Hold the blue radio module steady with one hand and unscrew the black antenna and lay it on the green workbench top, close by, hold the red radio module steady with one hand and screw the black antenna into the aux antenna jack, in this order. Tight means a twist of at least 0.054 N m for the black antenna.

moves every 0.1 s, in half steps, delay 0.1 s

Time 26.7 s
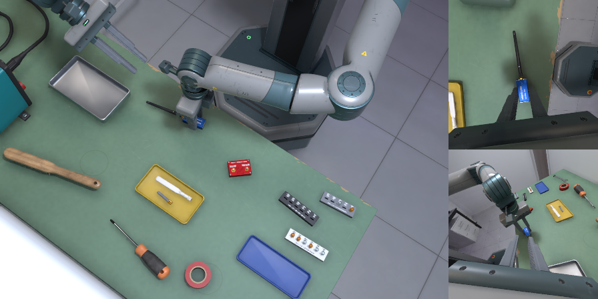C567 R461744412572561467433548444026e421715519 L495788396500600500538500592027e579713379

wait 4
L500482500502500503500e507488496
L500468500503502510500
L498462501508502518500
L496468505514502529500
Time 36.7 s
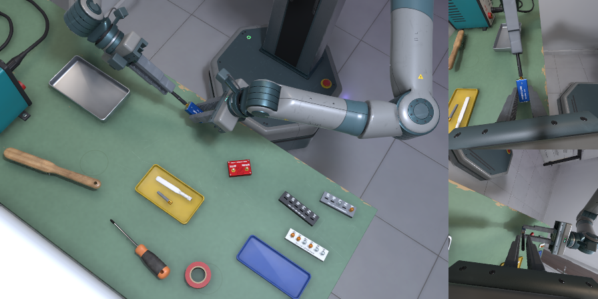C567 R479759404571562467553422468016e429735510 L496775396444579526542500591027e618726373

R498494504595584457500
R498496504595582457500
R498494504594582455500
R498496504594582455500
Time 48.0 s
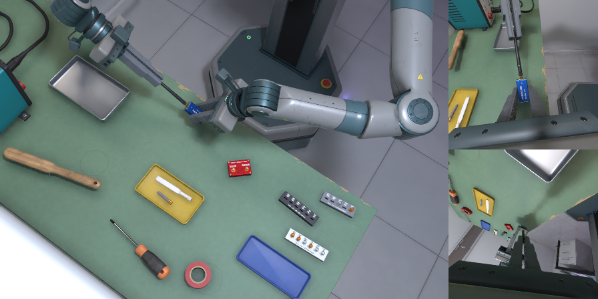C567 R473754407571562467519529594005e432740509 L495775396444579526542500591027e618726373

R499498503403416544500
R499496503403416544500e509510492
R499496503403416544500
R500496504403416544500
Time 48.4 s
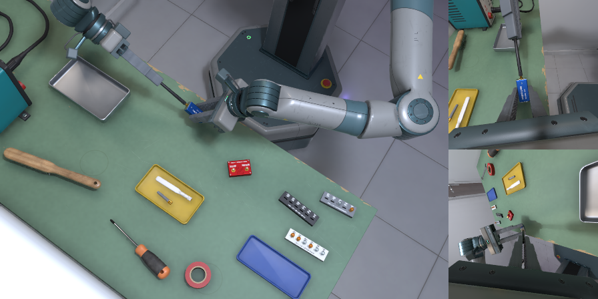C567 R473754407571562467464573558005e433743508 L495775396444579526542500591027e618726373

R502496503407420544500
R501496502434444530500
R499496503
R499496503490490503500
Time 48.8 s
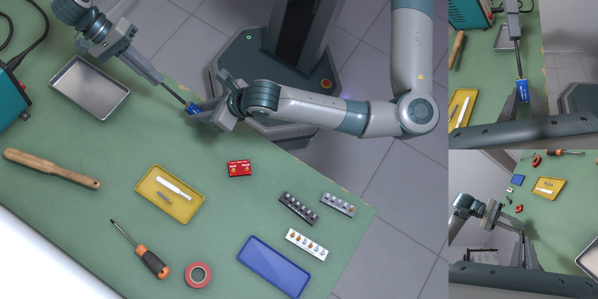C567 R473754407571562466435576501005e435745507 L495775396444579526542500591027e618726373

hold
hold
R501496502500500500514
R501496502500500500510
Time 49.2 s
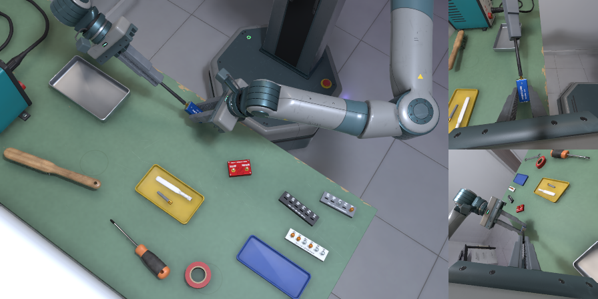C567 R473754407571562467433574495005e435745507 L495775396444579526542500591027e618726373

hold
hold
R503498501506504499500
R504498502533528486500
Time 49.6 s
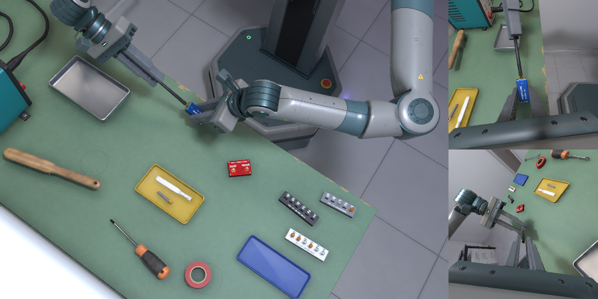C567 R473753407571562467433574495015e435745507 L496775396444579526542500591027e618726373

R502498503564556471500
R501498502587576459500e490484503
R501498502594582455500
R501498502596584454500
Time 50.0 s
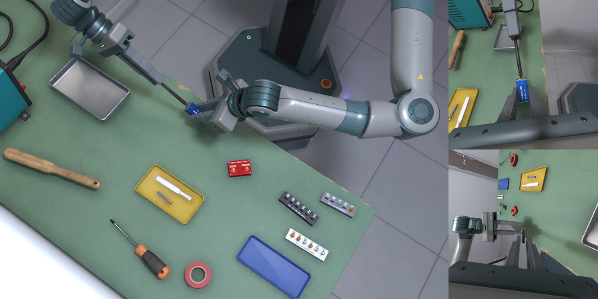C567 R473753407571562467453577543015e434744508 L496775396444579526542500591027e618726373

R501498502596584454500
R503498501597584456500
R501498502597582456500
R501498502597584456500
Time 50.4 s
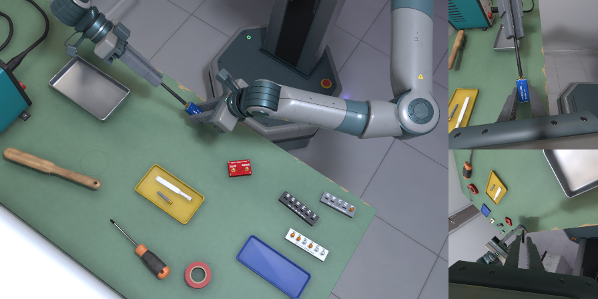C567 R473753407571562467506541591015e432741509 L496775396444579526542500591027e618725373

R501498502596584454500e489480504
R503498501596584454500
R501498502596584454500
R501498502597584456500
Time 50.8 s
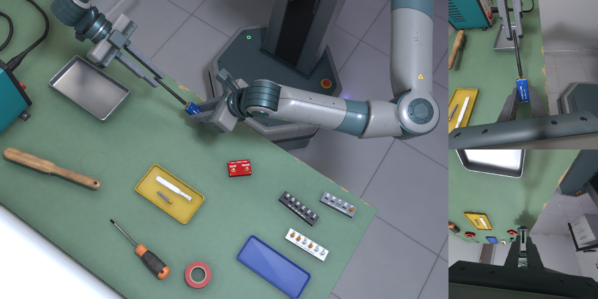C567 R473753407571562467556479581015e430738510 L496775396444579526542500591027e618726373

R501498502597584456500
R504498502597584456500
R504498502596584454500e491480500
R503498501596584454500
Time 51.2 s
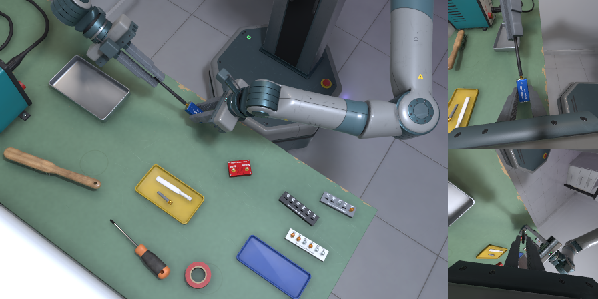C567 R473754407571562467570435528015e429735511 L496775396444579526542500591027e618726373

R501498502596584454500
R501498502596584454500
R501498502596584454500e491476500
R503498501596584454500
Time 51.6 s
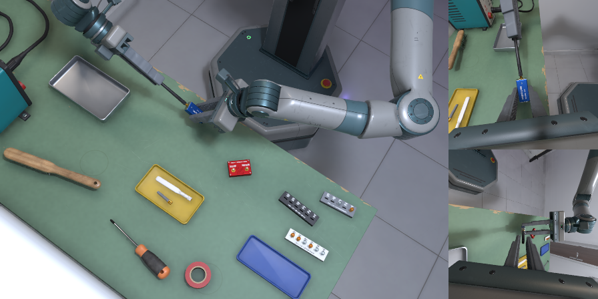C567 R473754407571562467539426445015e427732512 L496775396444579526542500591027e618726373

R501496502596584454500
R501498502596584454500
R501498502596584454500e491472500
R503498501596584454500
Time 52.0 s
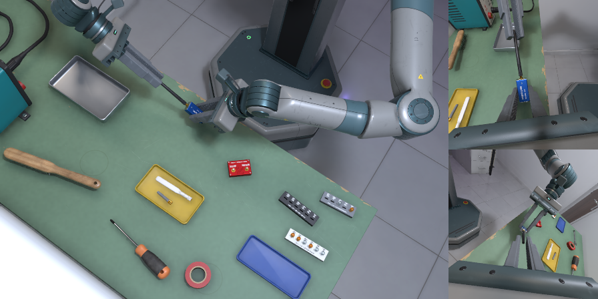C567 R473754407571562467483469407015e425727513 L496775396444579526542500591027e618725373

R503498501596584454500
R504498502597584456500
R501498502591578457500
R501498502564556471500
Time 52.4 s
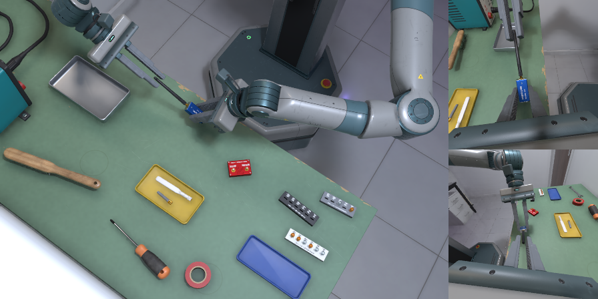C567 R473754407571562467439531428015e423722514 L496775396444579526542500591027e618725373

hold
R501498502511510496500
R504498502502502499484
hold
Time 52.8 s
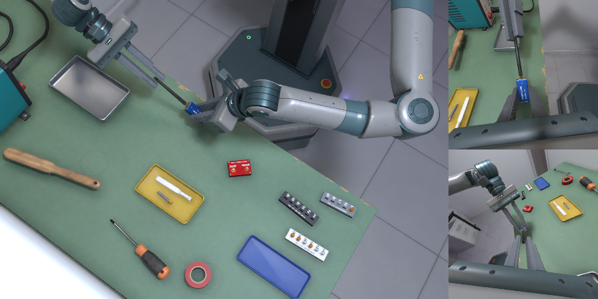C567 R473754407571562467431551449015e423720514 L496775396444579526542500591027e618725373

hold
hold
R503498501495494503500
R501498502468470516500e504504491
R501498502436444529500
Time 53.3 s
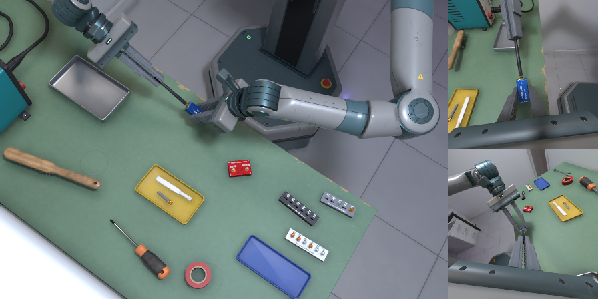C567 R473754407571562467431551448005e423720514 L496775396444579526542500591027e618725373

R501498502414426540500
R501498502406418542500
R501496502403416544500
R503498501403416544500
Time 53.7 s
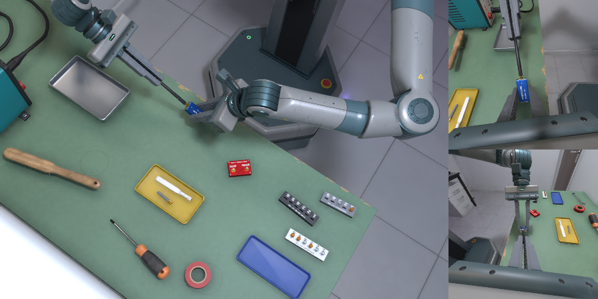C567 R473754407571562467448514416005e424724514 L496775396444579526542500591027e618725373

R504498502403416544500e510524490
R502496503403416544500
R502496503404416546500
R501496502404414546500
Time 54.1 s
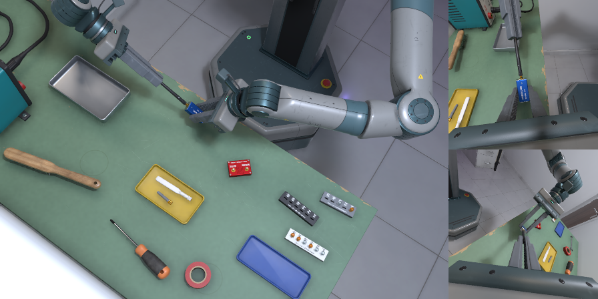C567 R473754407571562466506447415005e425728513 L496775396444579526542500591027e618725373

R501498502404414546500
R501498502403414544500
R502498503403416544500
R502496503403416544500e510518490
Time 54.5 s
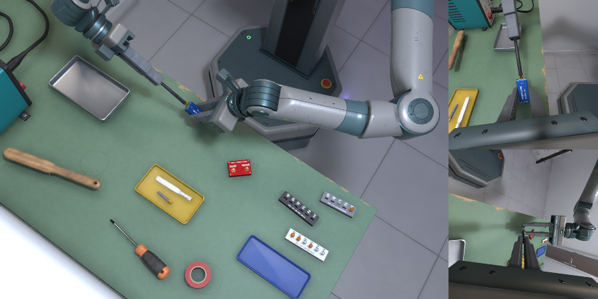C567 R473754407571562467556422473005e428733512 L496775396444579526542500591027e618726373

R502496503404416546500
R501496502404416546500
R501498502404416546500
R501498502404416546500
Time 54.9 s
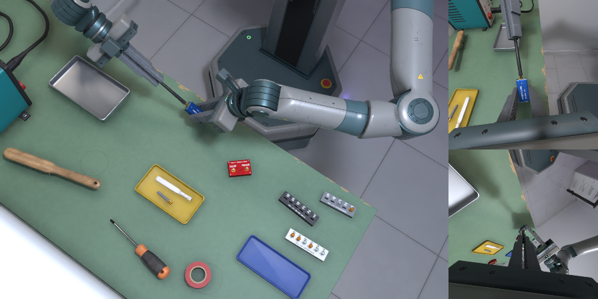C567 R473753407571562466569446548005e429736511 L496775396444579526542500591027e618726373

R499498503404416546500
R499498503404416546500
R499496503404416546500e510510490
R501496502404416546500
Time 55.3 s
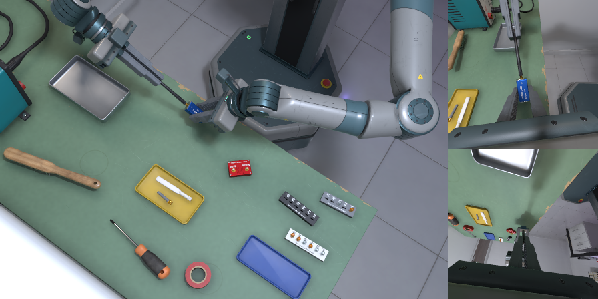C567 R473753407571562466539505592005e431740510 L495775396444579526542500591027e618726373

R499496503404416546500
R500498504403416544500
R499498503403414544500
R499496503401416545500
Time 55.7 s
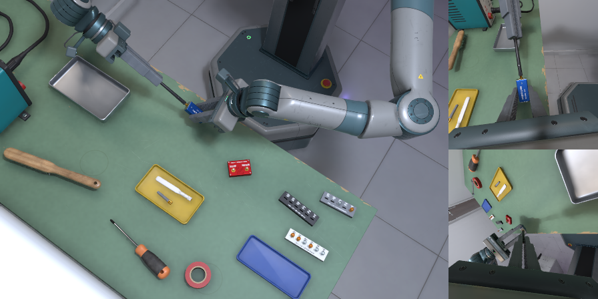C567 R473753407571562467484561578005e433742509 L495775396444579526542500591027e618725373

R501496502402416546500
R502496503409420543500
R499496503436444529500
R499496503467470514500
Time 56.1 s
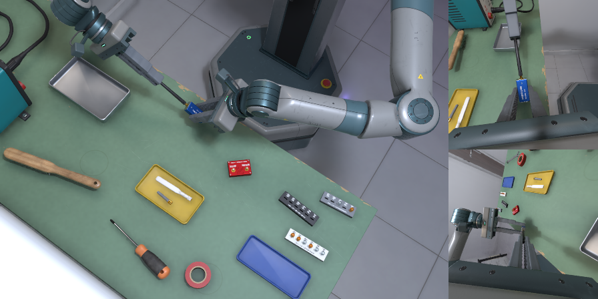C567 R473753407571562467439578514005e435745507 L495775396444579526542500591027e618725373

hold
hold
hold
R501496502502500499514
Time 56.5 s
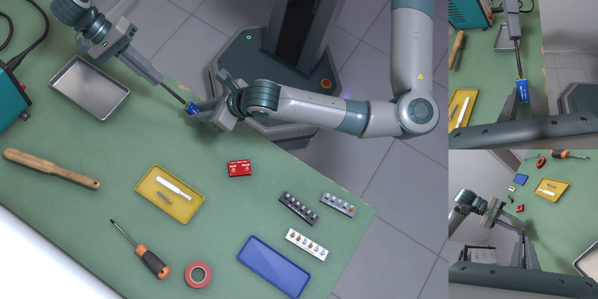C567 R473753407571562467433574494005e436746507 L495775396444579526542500591027e618725373

R501496502502500499510
hold
hold
R502498503505506497500
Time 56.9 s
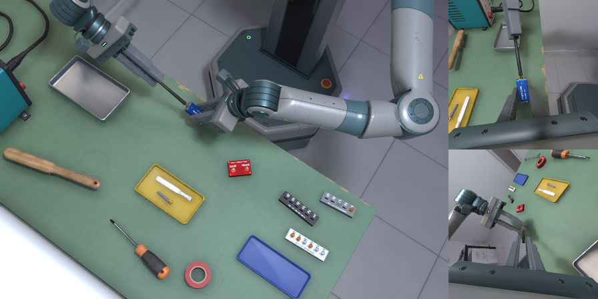C567 R473753407571562467433574495015e435745507 L496775396444579526542500591027e618725373

R502498503533528486500e494490501
R501498502564556471500
R503498501586574460500
R503498501594582458500
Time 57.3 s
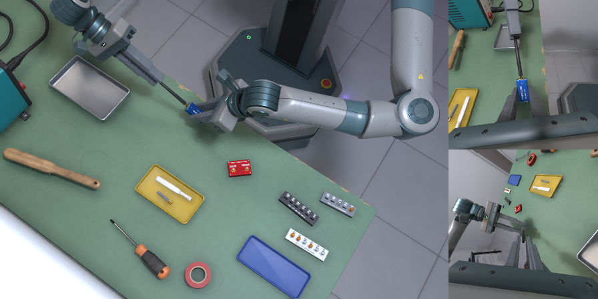C567 R473753407571562467440578517015e435744507 L496775396444579526542500591027e618725373

R501498502597584456500
R501498502597584456500
R501498502596584454500e490484503
R503498501596584454500
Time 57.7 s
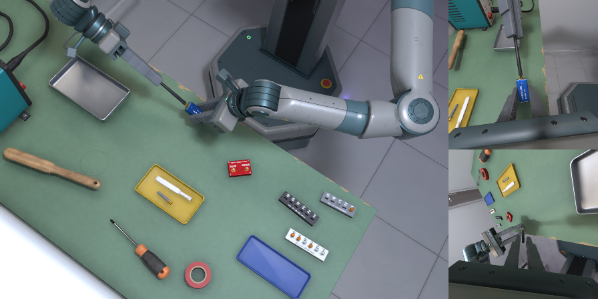C567 R473753407571562467485560579015e433742508 L496775396444579526542500591027e618725373

R501498502597584456500
R501498502597584456500
R501498502597584456500
R504498502596584454500e489480504
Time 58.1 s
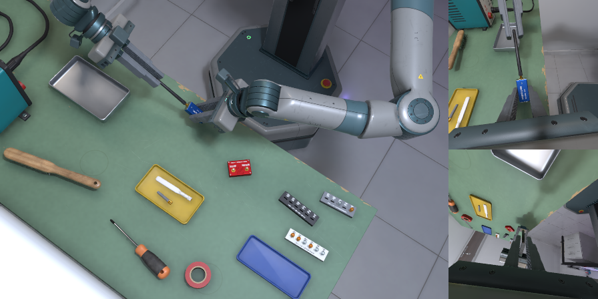C567 R473753407571562467540503592015e431739510 L496775396444579526542500591027e618725373

R503498501596584454500
R501498502596584454500
R501498502596584454500
R501498502596584454500
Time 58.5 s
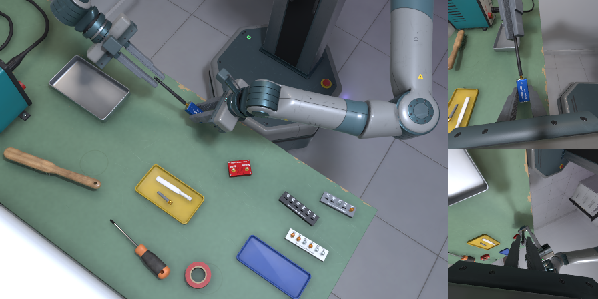C567 R473753407571562467570445546015e429736511 L496775396444579526542500591027e618726373

R504498502596582454500
R501498502597582456500
R501498502599584455500e491474500
R501498502597584456500
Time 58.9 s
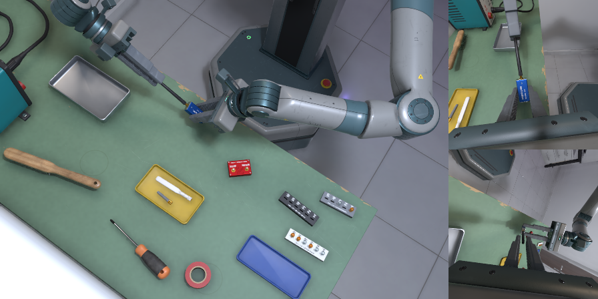C567 R473754407571562467555421471015e428733512 L496775396444579526542500591027e618726373

R503498501596584454500
R504498502596584454500
R503498501596584454500e490472499
R501498502597584456500
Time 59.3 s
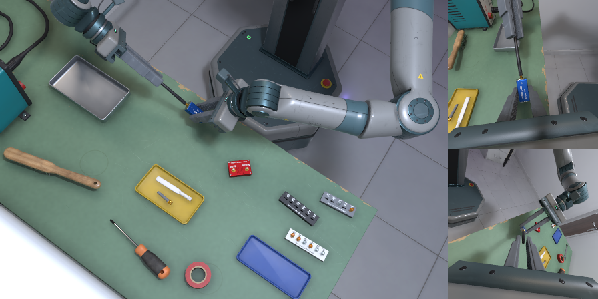C567 R473753407571562467505448414015e426729513 L496775396444579526542500591027e618725373

R501496502597584456500
R501498502597584456500
R503498501596584454500
R501498502591580457500
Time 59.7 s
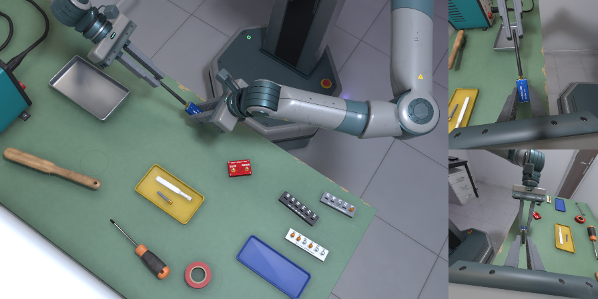C567 R473753407571562467452509413015e424723514 L496775396444579526542500591027e618726373

R501498502564556471500
R501498502533528486500
hold
R503498501502502499484
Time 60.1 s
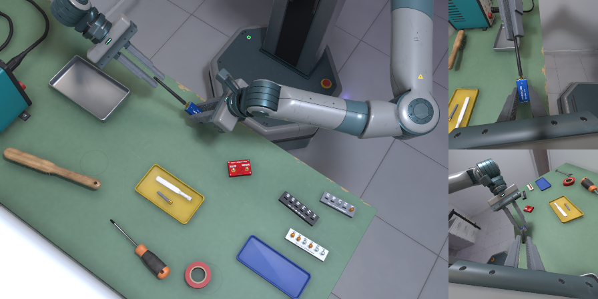C567 R473754407571562467432551448015e423720514 L496775396444579526542500591027e618726373

hold
hold
hold
R503498501495496503500
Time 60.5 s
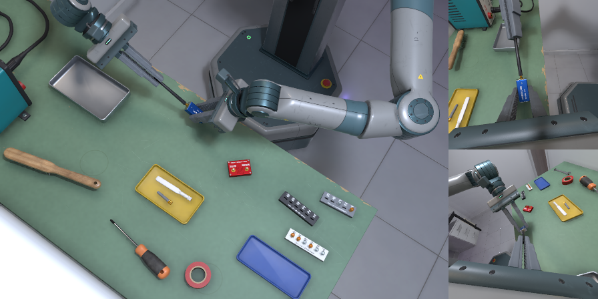C567 R473754407571562467432552449005e423720514 L496775396444579526542500591027e618726373

R501498502469474515500
R502498503440448527500e506516494
R502498503420430537500
R501498502413424541500
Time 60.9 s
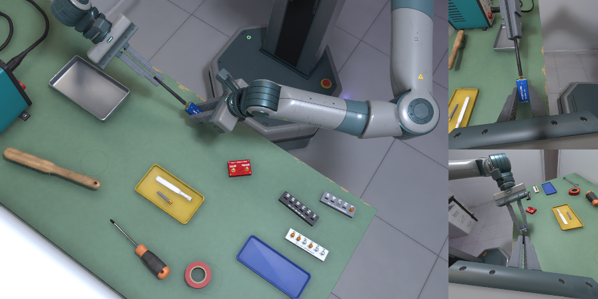C567 R473754407571562467439531427005e423721514 L496775396444579526542500591027e618726373

R501498502413424541500
R501498502411422542500
R501498502411422542500
R501496502411422542500e510522490
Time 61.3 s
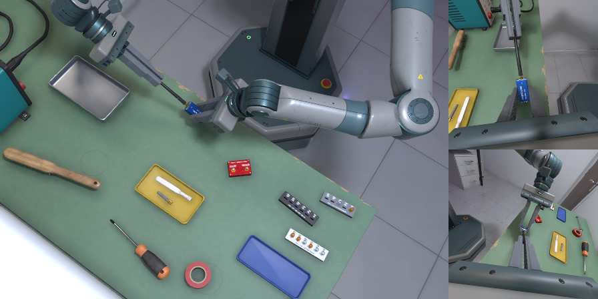C567 R473754407571562467479473406005e425726514 L496775396444579526542500591027e618725373

R501496502411422542500
R501496502411422542500
R502496503410422540500
R502498503412422539500
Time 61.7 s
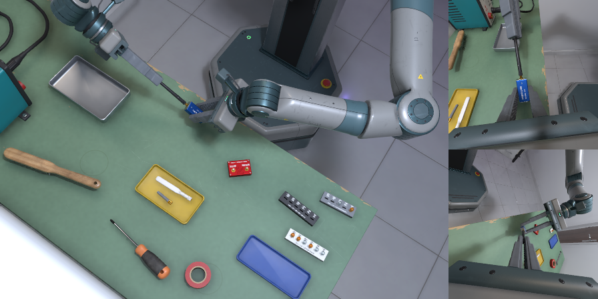C567 R473753407571562466531430436005e426730513 L496775396444579526542500591027e618726373

R499496503413422541500e510516490
R501496502411422542500
R501496502411422542500
R501498502414426540500
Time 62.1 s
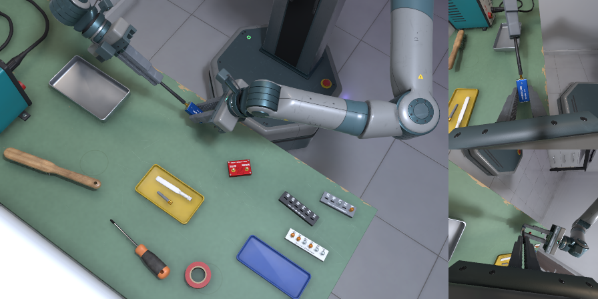C567 R473753407571562467566425501005e428734512 L496775396444579526542500591027e618726373

R501498502440448527500
R503500501469474515500
R503498501
hold
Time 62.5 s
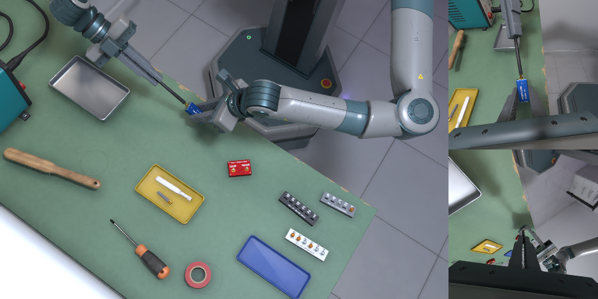C567 R472753407571562467570442543005e429736511 L496775396444579526542500591027e618726373

hold
R498494504
R492488507
R479478512 L499502503495498491500
R470470517505504497500 L497506502492498482500
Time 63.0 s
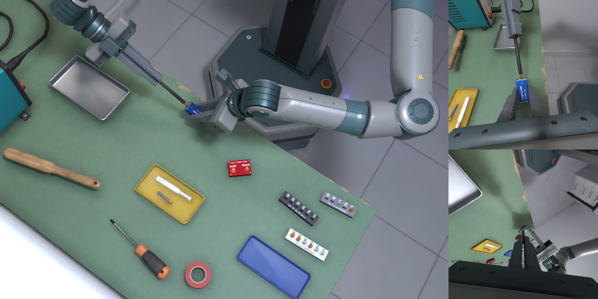C567 R472753407571562467570443543005e429736511 L496775396444579526542500591027e618726373

R474474515532528484500 L493508504488498475500
R484486509564554471500 L493508504489498472500
R498496504587574459500e489474504 L495508503489498472500
R501498502595582457500 L498508504489500472500
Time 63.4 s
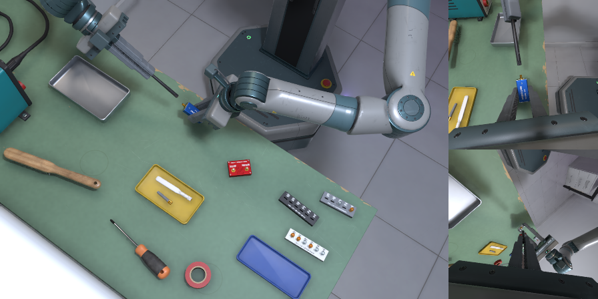C567 R468749409571562467569432523005e427733513 L494776396454586521541500591027e610722373

R503498501597584456500 L499510503487500473500
R501496502597584456500 L499512503487498473500
R501496502596584454500 L501514502487498473500
R503498501596584454500 L503514501487498473500
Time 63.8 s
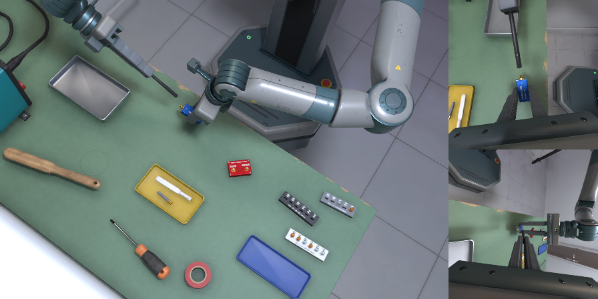C567 R467749409571562467547423457005e425728514 L494778397467593515541499591027e599717373

R503498501596584454500 L504514500487498473500
R503502501593580456500e492474502 L506514499487498473500
R499520494571566467500 L508514498487498473500
R496542484545552479500 L510514497488498475500
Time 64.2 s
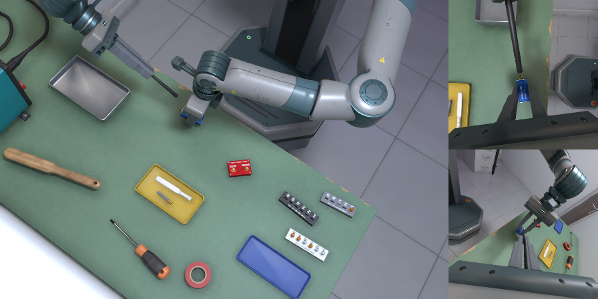C567 R467749409572562467487465407005e424724515 L494782396485599507539500592027e588713376

R493562476527540487500 L508516498491500480500
R492568474519536489500 L508520498494500485500
R492568474517536490500 L506522499
R494566478516534491500 L503520501498500497500
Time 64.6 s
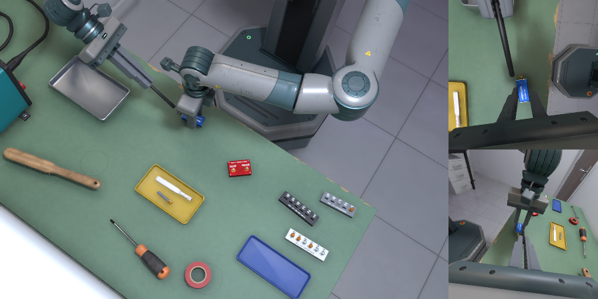C567 R466758406569561461459490410005e424726517 L495785396498600501539500592027e580711379

R498562485512526493500 L503512501
R500556491507516496500
R501546497 L503500501
R498536501504502502500
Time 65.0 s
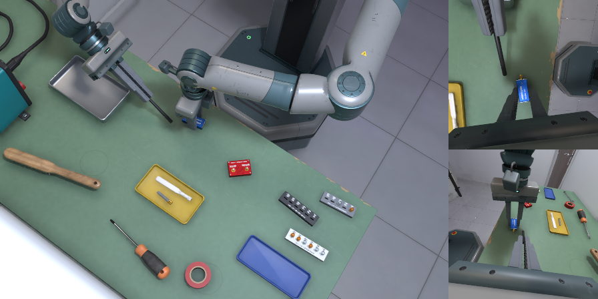C567 R465770403565562455444499417005e425731518 L495788396500600500539500592027e579713379

R496530505507500508500
R491528508510500513500
R490534510514500520500
R490538510516500523500
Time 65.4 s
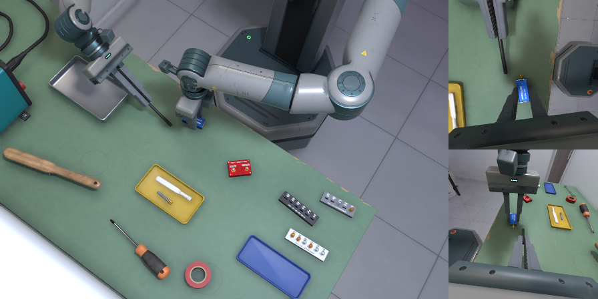C567 R464775403563564456443500418006e426733518 L495788396500600500539500592027e579713379

R492538509516500523500
R494540506516500523500
R496538505515500522500e501480474
R499534503514500520500
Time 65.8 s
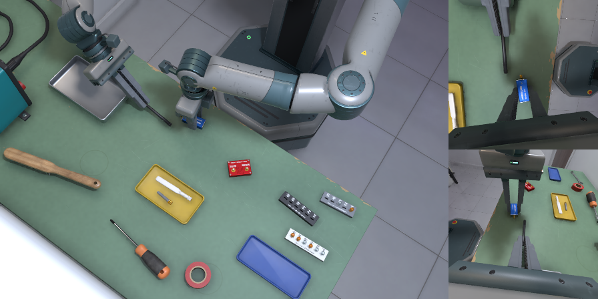C567 R461781405555574462443500418006e425730516 L495788396500600500539500592027e579713379

R501524502509500516500
R503520501507500512524
hold
R503504501
